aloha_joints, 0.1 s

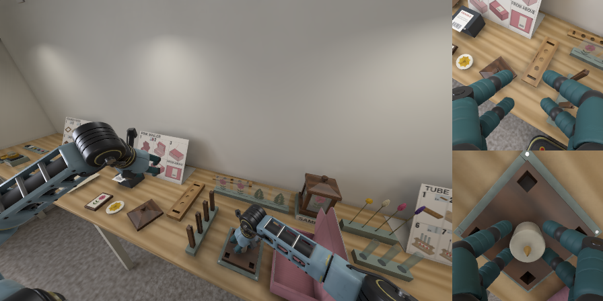R joints 58 -1 -83 65 -126 73 -68, 482 90 877, 13 13 -98, 70 -71 0, 33, tips 19 -24 131, 19 25 131, -19 24 131, -19 -24 131. L joints -21 76 49 136 -117 98 -34, 421 425 1214, 57 31 -76, 47 -88 0, 32, tips 19 24 131, 19 -24 131, -19 -24 131, -19 24 131. Torso joints 797. Base. Head 21 30. Camera 138 35 1522, 81 30 -51, 35 -94 0
[-0.371, 1.331, 0.849, 2.376, -2.045, 1.717, -0.589, 0.28, 0.019, 0.024, 0.131, 0.019, -0.024, 0.131, -0.019, -0.024, 0.131, -0.019, 0.024, 0.131, 1.018, -0.014, -1.444, 1.133, -2.195, 1.274, -1.194, 0.29, 0.019, -0.024, 0.131, 0.019, 0.025, 0.131, -0.019, 0.024, 0.131, -0.019, -0.024, 0.131, 0.797, 0.000, 0.000, 0.000, 0.362, 0.528]

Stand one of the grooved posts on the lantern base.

[-0.383, 1.307, 0.843, 2.387, -2.067, 1.698, -0.608, 0.28, 0.019, 0.024, 0.131, 0.019, -0.024, 0.131, -0.019, -0.024, 0.131, -0.019, 0.024, 0.131, 1.019, -0.009, -1.427, 1.149, -2.201, 1.293, -1.194, 0.34, 0.019, -0.027, 0.131, 0.019, 0.028, 0.131, -0.019, 0.028, 0.131, -0.019, -0.028, 0.131, 0.797, 0.000, 0.000, 0.000, 0.362, 0.528]
